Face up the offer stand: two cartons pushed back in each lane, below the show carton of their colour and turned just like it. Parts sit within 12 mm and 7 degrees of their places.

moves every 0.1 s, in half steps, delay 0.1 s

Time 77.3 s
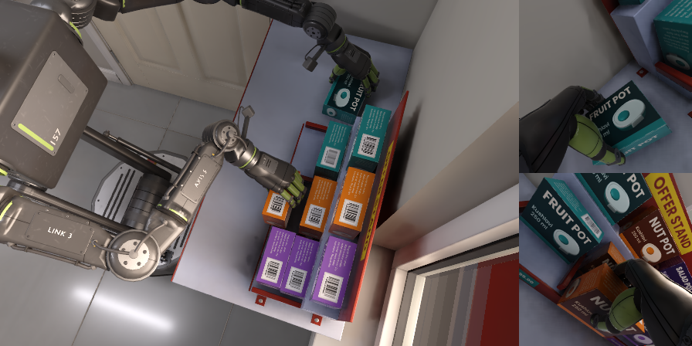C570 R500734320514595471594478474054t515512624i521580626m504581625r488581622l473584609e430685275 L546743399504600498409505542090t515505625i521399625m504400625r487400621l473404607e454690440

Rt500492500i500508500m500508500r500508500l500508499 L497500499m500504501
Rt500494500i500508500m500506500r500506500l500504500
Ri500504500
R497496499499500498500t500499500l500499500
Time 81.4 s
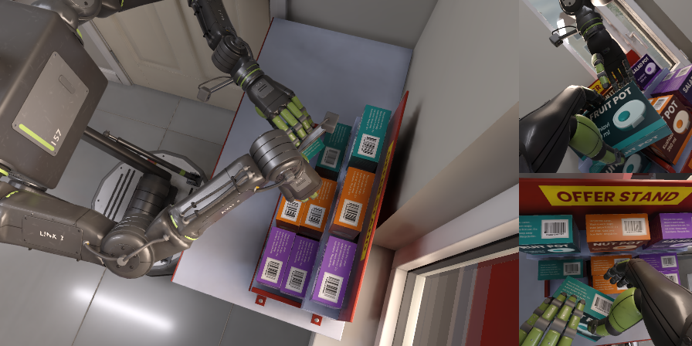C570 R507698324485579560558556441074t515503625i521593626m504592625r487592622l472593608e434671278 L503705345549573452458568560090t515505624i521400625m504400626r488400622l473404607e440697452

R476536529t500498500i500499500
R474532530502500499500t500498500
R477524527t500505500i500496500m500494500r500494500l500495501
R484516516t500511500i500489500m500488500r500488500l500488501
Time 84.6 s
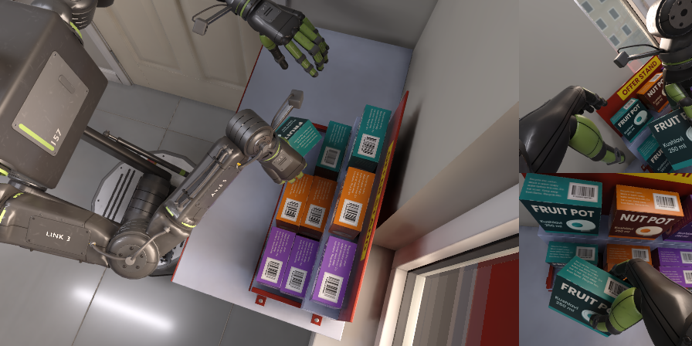C570 R501711337492587548572539442053t515511624i521579625m504578625r487577621l472587610e432682279 L508674372546583468436556553083t515503625i521405627m504404625r487404622l472404606e438671465

R492522551464468455500e502502512 L507474515506492511500t500497501i500495499m500501500
R495524546466470457500e506488511 L499492503501496504500t499500500i500495498
R505532534470474462500e503500514 Li500496498
R515538520475478469500e499514515 L497498497t500501500i500498499
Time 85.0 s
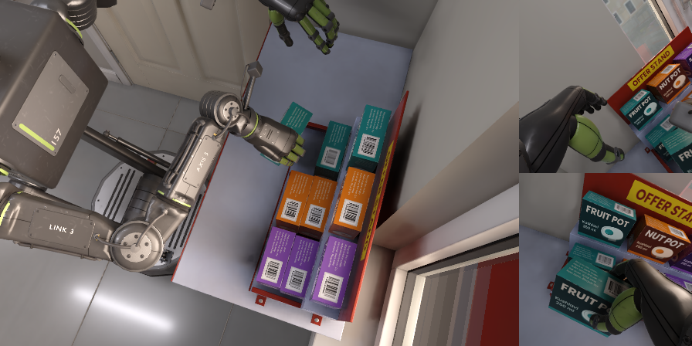C570 R501718347514596523590497456053t515511624i521579625m504578625r487577621l472587610e433682281 L511668378539588474427547550081t515500625i521402627m504405625r487405622l472404607e441669463

R520538508482484479500e498516511
R518528498489490487500e498510507
R509516495496496493500
Lt500498500i500493498m500501500
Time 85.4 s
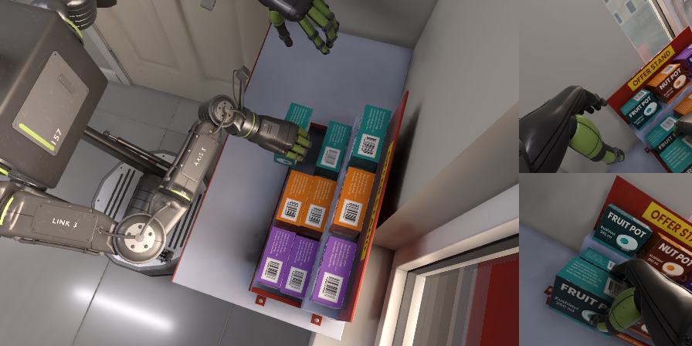C570 R506725349528595512592477469053t515511624i521579625m504578625r487577621l472587610e432685283 L511668378540588474427547550081t515501625i521405627m504405625r487405622l472404607e441669463

Lt500491501i500496499m500502500
Lt500485501i500501500m500504500
Lt500485501i500503501m500504500
Lt500489500i500503501
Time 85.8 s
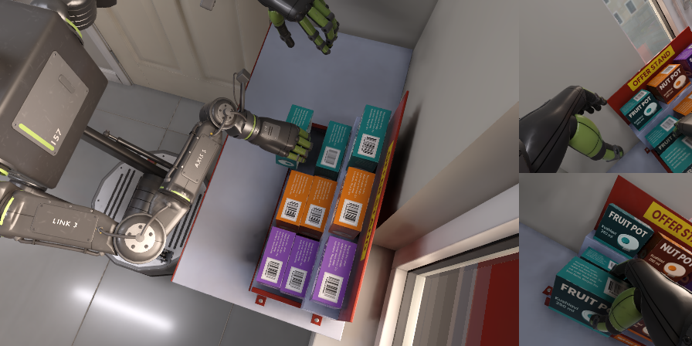C570 R506727349530595511592474470053t515511624i521579625m504578625r487577621l472587610e432685283 L511668377540588474427547550073t515493626i521404627m504407625r487405622l472404607e441669463

R499496498 Lt500513499i501494498m500497500
hold
R497494499 Li500497498
Li500501499
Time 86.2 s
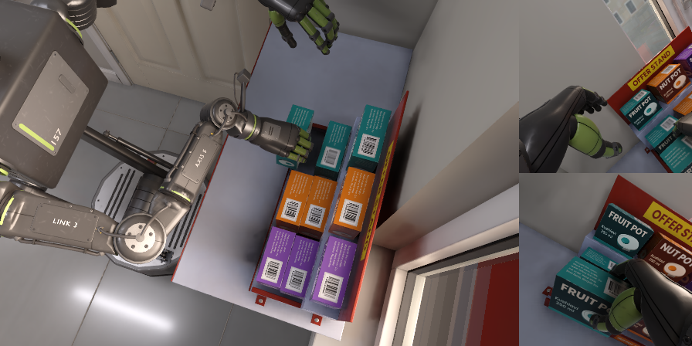C570 R507727349530595511592475470053t515511624i521579625m504578625r487577621l472587610e432685283 L511668378540588474427547550075t515495626i521403626m504407625r487405622l472404607e441669463

Li500503500
Lt500499500i500499500m500501500
R501504496501498497500 Lt500491501i500502501m500502500
R510516492505494496500 Lt500485501i500506501m500504500
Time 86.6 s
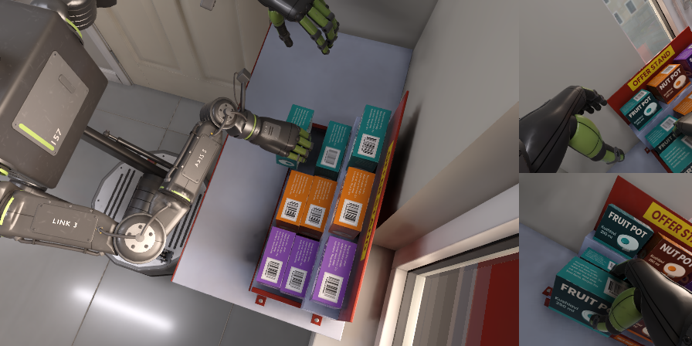C570 R507726349530595511592475470053t515511624i521579625m504578625r487577621l472587610e432685283 L511668377540588474427547550081t515501625i521404626m504406625r487405622l472404607e441669463

R512524492505494496500 Lt500486500i500507501
R509528495503498497500 Li500505500
R502526499 Lt500512499i500497499m500496500
R500514500 Lt500515499
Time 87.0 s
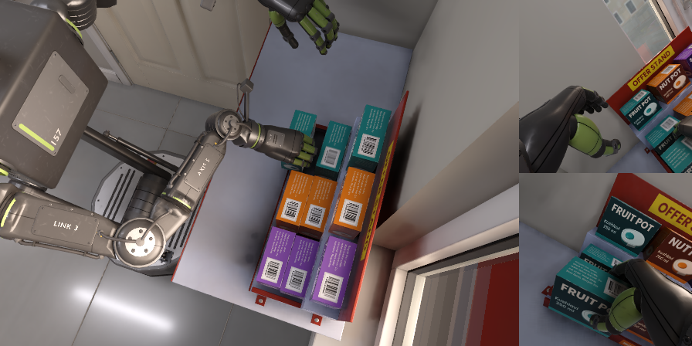C570 R509733348532594514592473472053t515511624i521579625m504578625r487577621l472587610e431688282 L511668377540588474427547550060t515486625i521410627m504410625r487405622l472404607e441669463

R497506499t500508500i500497500m500498500r500499500
R497502499t499500500i500500501m500499500r500499500
Rt500498500i500502500m500502500r500502500l500502500
Rt500496500i500504500m500504500r500504500l500504499
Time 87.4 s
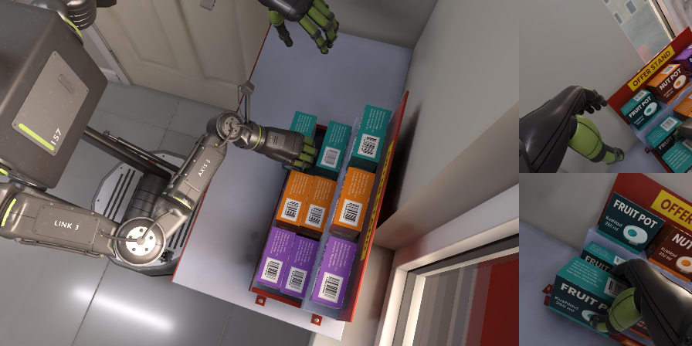C570 R510734348532594515592473472055t515509624i521580626m504578625r487577621l472587610e430690282 L511668378540588474427547550079t515500624i521406626m504406625r487405622l472404607e441669463

Rt500493500i500509499m500510500r500510500l500506498
Rt500494500r500510500l500502499
Rt500499500
R496490499498500494500
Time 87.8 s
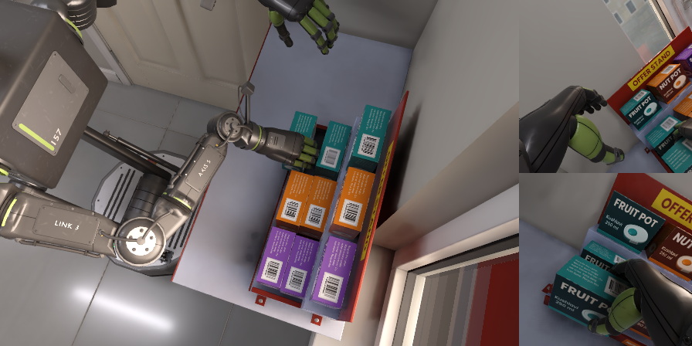C570 R510735348532594515592473472069t515503624i521588625m503587625r487587621l472589609e430690283 L511668377540588474427547550080t515501624i521406626m504406625r487405622l472404607e441669463

R494476500495500485500l500503499
R489468504490502470500t500503500i500497500m501499500r500498500l500503499
R484468510483504455500t500507500i500494500m501497500l500502499e489530512
R483478518479504446500t500512500i500492500m500496500r500495500e476560529
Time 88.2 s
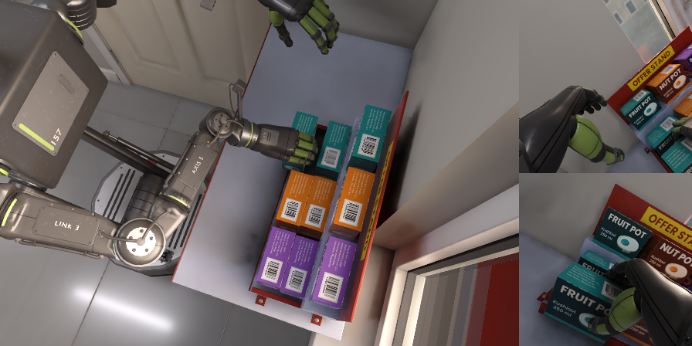C570 R509729348547588508586456474067t515506624i521587625m504588625r487588621l473590609e430690282 L511668377540588474427547550080t515501624i521406626m504406625r487405622l472404607e441669463

R485494524480504441500t500514499i500491500m500494500e464580544
R496504518483502451500t501513499i500492500m500494500r500492500e468564543
R513504506490502470500t500497500i500502500m500498500r500498500l499500500e485528530
R528502495495502485500t500492500i500504500l499498499
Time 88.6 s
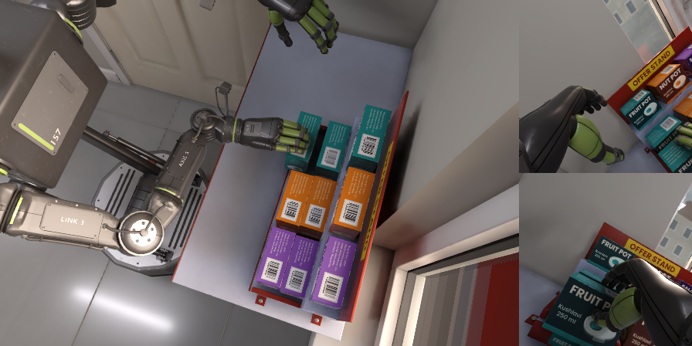C570 R509728352576565497563425480044t515520624i521577625m504581625r487581621l473587610e424704289 L511668378540588474427547550080t515501624i521406626m504406625r487405622l472404607e441669463

R532502489t499489500l500495500
R523496488l500499499
R505490496t500496500
R482482496t500496500i500503500m500503500r500503500l499504499
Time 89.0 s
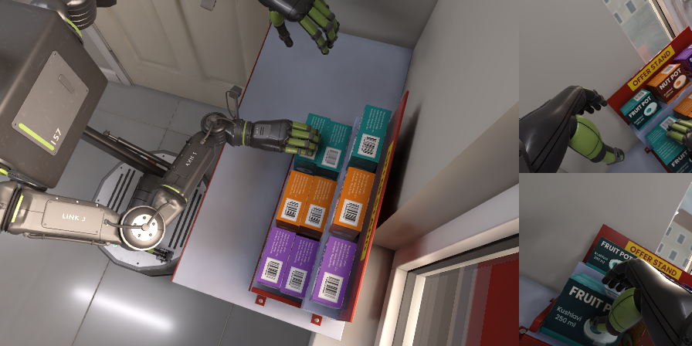C570 R515728350578562495560423481058t515509624i521582625m504582625r487582621l473583610e424704292 L511668377540588474427547550080t515501624i521406626m504406625r487405622l472404607e441669463

R457470491t500498500
R441464476t500495500i500508500m500507500r500508500l500508499
R433462453t500497500i500506500m500506500e489496432
R426458438t500493500i500508500m500509500r500508500l500507498e483492419
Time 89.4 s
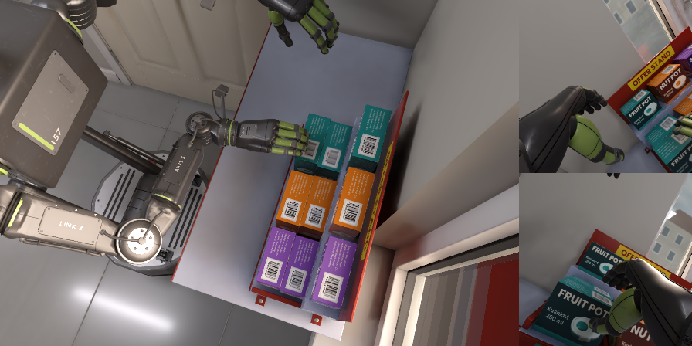C570 R505721347578562496560422481067t515505624i521587625m504587625r487588621l472590609e423704285 L511668378540588474427547550080t515501624i521406626m504406625r487405622l472404607e441669463

R417452435i500505500m500506500e477492419
R421450447i500504500r500504500l500503499e477492434
R436458467e486492460
R459470486
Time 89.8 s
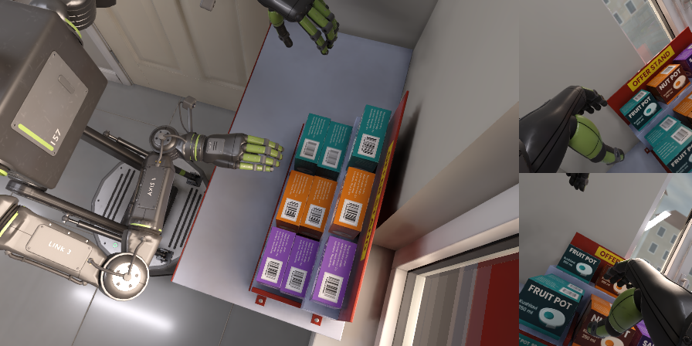C570 R489712335578562496560422481079t515500624i521594625m504594625r487594621l473593608e419703268 L511668377540588474427547550080t515501624i521406626m504406625r487405622l472404607e441669463

R482486496
hold
hold
hold
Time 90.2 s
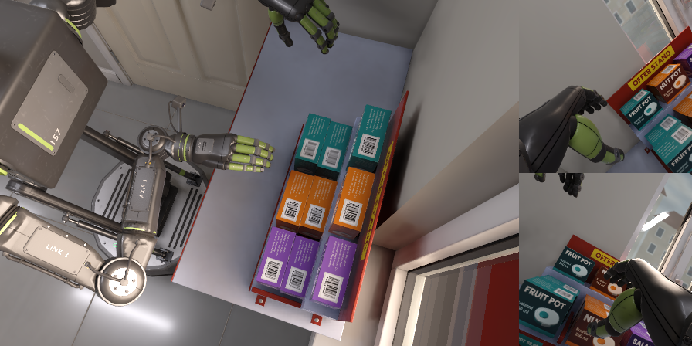C570 R486709334578562495560422481080t515499624i521594625m504594625r487595621l472595607e418702266 L511668378540588474427547550080t515501624i521406626m504406625r487405622l472404607e441669463

hold
hold
hold
hold
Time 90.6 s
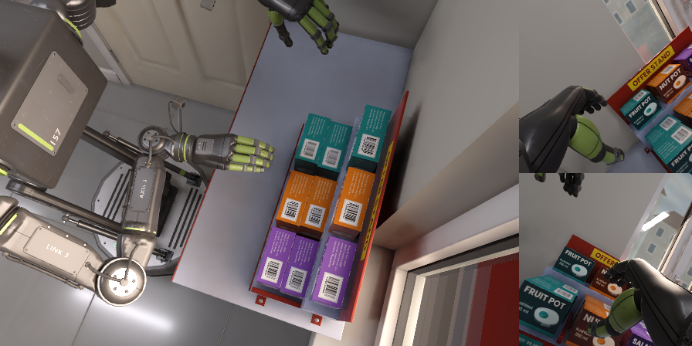C570 R485709334578562495560422481080t515499624i521594625m504594625r487595621l472595607e418702266 L511668377540588474427547550080t515501624i521406626m504406625r487405622l472404607e441669463

hold
hold
hold
hold
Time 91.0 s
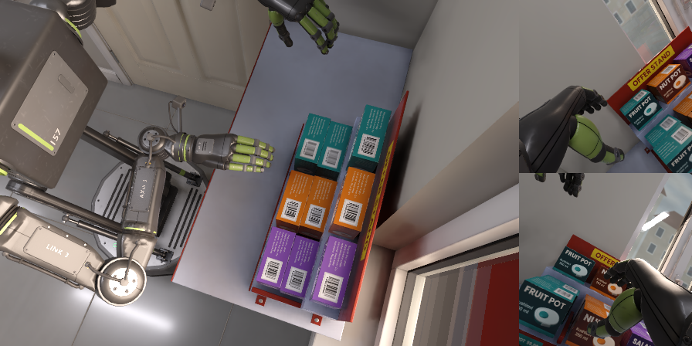C570 R485709334578562495560422481080t515499624i521594625m504594625r487595621l472595607e418702266 L511668377540588474427547550080t515501624i521406626m504406625r487405622l472404607e441669463

done
